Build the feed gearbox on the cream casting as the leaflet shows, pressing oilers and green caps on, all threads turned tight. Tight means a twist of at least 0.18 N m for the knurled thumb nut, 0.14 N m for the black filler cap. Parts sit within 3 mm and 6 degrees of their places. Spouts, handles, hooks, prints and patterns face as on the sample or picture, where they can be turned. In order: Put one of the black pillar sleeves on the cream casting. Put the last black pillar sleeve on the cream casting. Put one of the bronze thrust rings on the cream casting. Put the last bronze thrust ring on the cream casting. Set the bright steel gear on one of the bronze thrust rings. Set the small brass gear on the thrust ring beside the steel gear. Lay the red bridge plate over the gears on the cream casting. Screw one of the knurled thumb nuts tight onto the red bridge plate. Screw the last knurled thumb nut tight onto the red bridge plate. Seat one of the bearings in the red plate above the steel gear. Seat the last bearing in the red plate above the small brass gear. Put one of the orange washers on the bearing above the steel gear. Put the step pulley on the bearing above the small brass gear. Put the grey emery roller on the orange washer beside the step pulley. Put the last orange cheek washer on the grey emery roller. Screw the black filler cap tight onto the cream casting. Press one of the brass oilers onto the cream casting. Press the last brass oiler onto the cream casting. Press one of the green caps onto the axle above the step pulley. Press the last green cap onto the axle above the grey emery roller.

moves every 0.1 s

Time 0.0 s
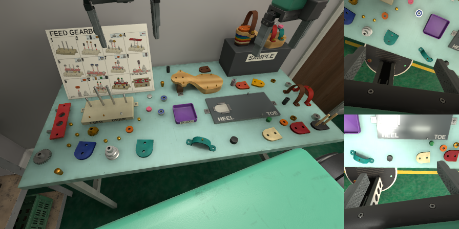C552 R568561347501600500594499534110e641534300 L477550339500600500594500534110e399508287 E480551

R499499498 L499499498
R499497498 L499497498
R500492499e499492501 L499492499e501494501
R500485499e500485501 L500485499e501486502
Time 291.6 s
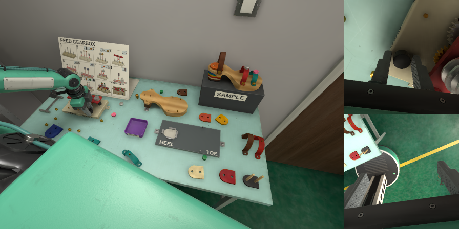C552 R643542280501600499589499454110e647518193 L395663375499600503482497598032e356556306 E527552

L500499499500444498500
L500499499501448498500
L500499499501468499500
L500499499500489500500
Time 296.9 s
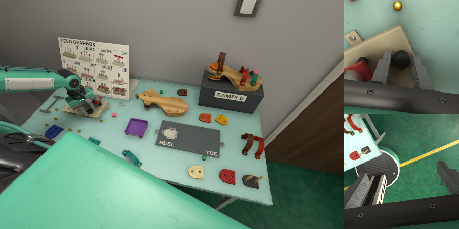C552 R643542280501600499589499454110e647518193 L395663375500600503433502426032e356556306 E527552

L500498500501444498500
L500499498501445498500
L500499498500445498500
L500499499500444498500
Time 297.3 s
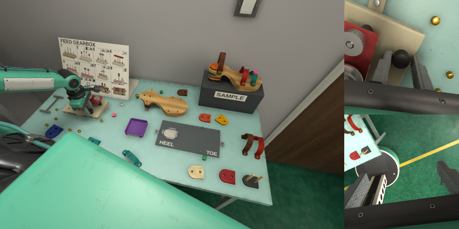C552 R643542280501600499589499454110e647518193 L394663375500600503509503400032e356556306 E527552

L500499500501445499500
L500499500501444499500
L500499499500445498500
L500499498500444498500
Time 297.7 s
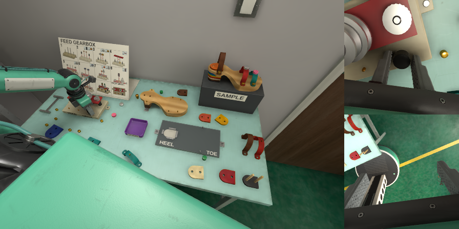C552 R643542280501600499589499454110e647518193 L394663375499600503580502440032e356556307 E527552

L500499498501444498500
L500499499501445498500
L500499499501445498500
L500499499501445498500
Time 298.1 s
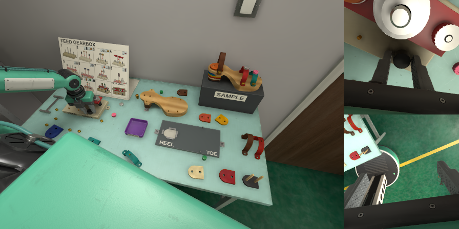C552 R643542280501600499589499454110e647518193 L394664375499600503598500519032e356556307 E527552

L500499499500444498500
L500499500500444498500
L500499499501445498500e499504500
L500499499501445498500
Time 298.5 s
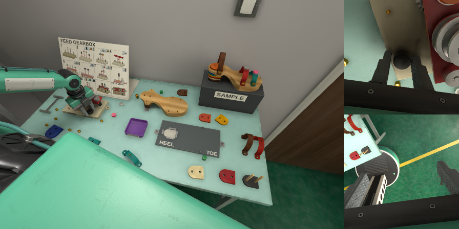C552 R643542280501600499589499454110e647518193 L394664375499600503552498586032e356556306 E527552

L501498499501444498500
L500499498500445498500
L500499499501445498500
L500499499501444498500
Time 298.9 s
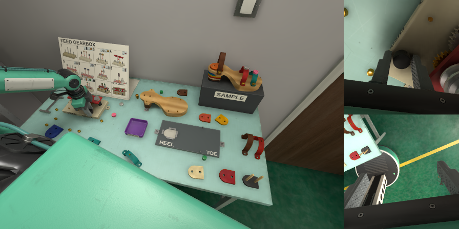C552 R643542280501600499589499454110e647518193 L395663375499600503472497596032e356556306 E527552

L500499499500445498500
L500499499500457499500
L500499499500479500500
hold
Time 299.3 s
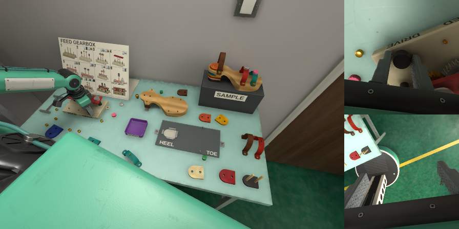C552 R643542280501600499589499454110e647518193 L394663375499600502429498571032e356556306 E527552

hold
L500499499501500500482
hold
L500499499500500500500
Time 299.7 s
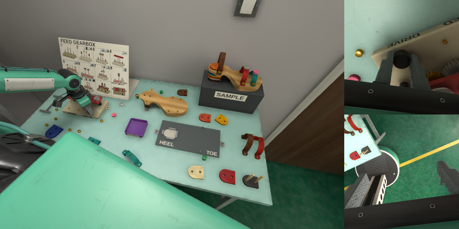C552 R643542280501600499589499454110e647518193 L394663375499600503429497571025e356556306 E527552

hold
L500499499500511500500
L500499499500531501500
L500499499500545502500
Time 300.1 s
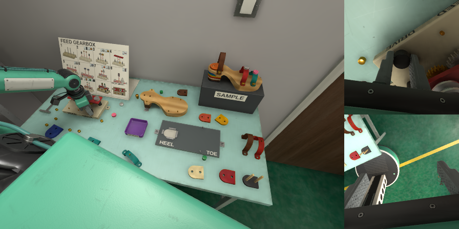C552 R643542280501600499589499454110e647518193 L395663375500600503453497588025e356556306 E527552

L500499499499549502500
L500499499500551503500
L500499499500550503500
L500499499500550503500
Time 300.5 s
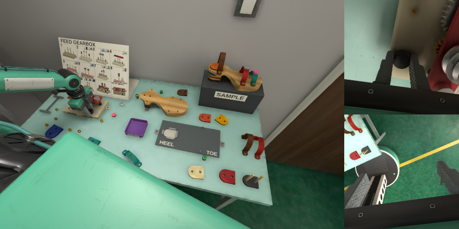C552 R643542280501600499589499454110e647518193 L395663375500600503526497596025e356556306 E527552

L500499499500550503500
L500499499500539502500
L500499499500519501500
hold
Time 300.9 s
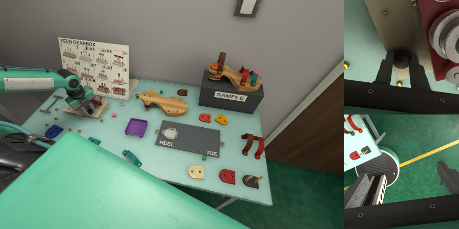C552 R643542280501600499589499454110e647518193 L395664375500600503566497575025e356556306 E527552

hold
L500499499500522502500
L500499499500545503500
L500499499499554503500
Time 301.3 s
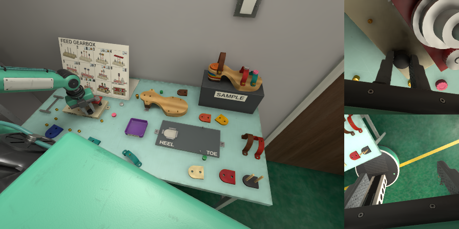C552 R643542280501600499589499454110e647518193 L395664375501600503591497542025e356555306 E527552

L500499499499554504500
L500499498500556504500e499505500
L500499498500554502500
L500499499500536501500
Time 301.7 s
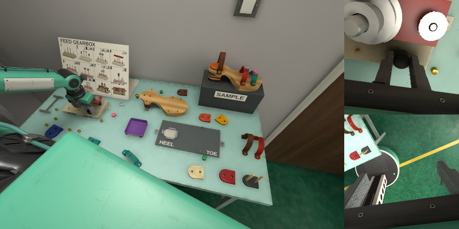C552 R643542280501600499589499454110e647518193 L394663375500600503596501472026e356556306 E527552

L500499499500517501500
hold
hold
L500499499500504500510
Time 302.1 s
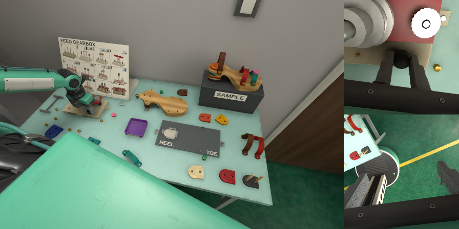C552 R643542280501600499589499454110e647518193 L395663375500600503595501467025e356556306 E527552

hold
hold
hold
L500497499
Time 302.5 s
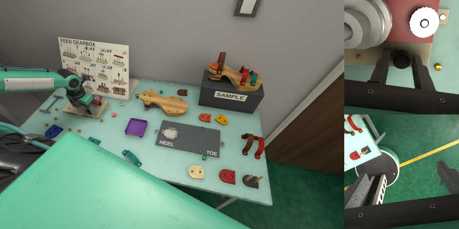C552 R643542280501600499589499454110e647518193 L394663375500600503593501464035e356556306 E527552

L497486497
L491475493500500500509
L477477482
L464485472e493472475
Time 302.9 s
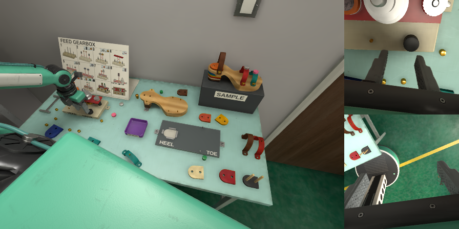C552 R643542280501600499589499454110e647518193 L387656370499600503593501464044e354549301 E527552

L456490468499500500500e494471473
L455493468e496475475
L456496468
L456495469499500500500
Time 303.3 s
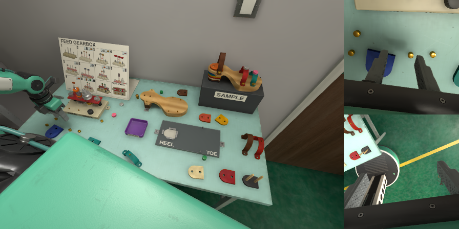C552 R643543280501600499589499454110e647518193 L368653357500600502593501464044e352538289 E527552

L455495468
L455496467499500500500
L455497467
L456498468
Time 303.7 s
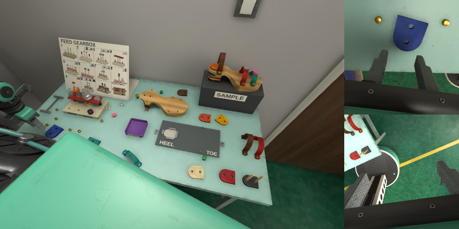C552 R643543280501600499589499454110e647518194 L349652344500600501593500464044e352530280 E527552

L459501471499500500500
L465505475
L479511484
L492514493
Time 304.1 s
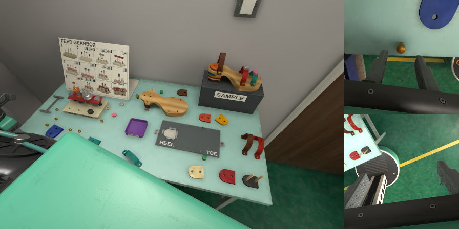C552 R643543280501600499589499454110e647518194 L337656335501600500593499464044e351531275 E527552

L499510498
hold
L500499499
hold
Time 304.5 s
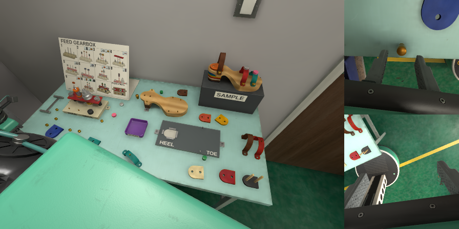C552 R643543280501600499589499454110e647518194 L337658335500600500593500464044e351532276 E527552

L500500499500500500485
L500506499
L500512499
L501515500
